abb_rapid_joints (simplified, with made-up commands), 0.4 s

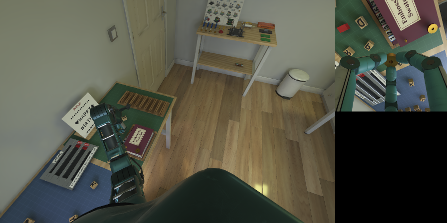R joints 24 29 85 -12 -76 -163, 544 -229 181, 0 0 -100, -75 67 0, 18, tips 0 -17 152, 15 9 152, -15 9 152. Torso joints 831. Base. Head -52 52. Camera 77 -59 870, 39 -49 -78, -78 -62 0
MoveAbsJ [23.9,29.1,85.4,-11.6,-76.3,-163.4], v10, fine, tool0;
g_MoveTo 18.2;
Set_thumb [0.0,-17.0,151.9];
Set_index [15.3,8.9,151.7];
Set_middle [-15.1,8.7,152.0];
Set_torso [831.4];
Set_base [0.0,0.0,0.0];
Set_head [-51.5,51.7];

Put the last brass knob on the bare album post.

MoveAbsJ [23.7,24.1,88.4,-11.9,-74.4,-162.7], v100, fine, tool0;
g_MoveTo 3.3;
Set_thumb [0.0,-4.3,146.0];
Set_index [1.3,-0.2,143.6];
Set_middle [-0.1,-2.3,143.0];
Set_base [0.3,0.0,0.0];
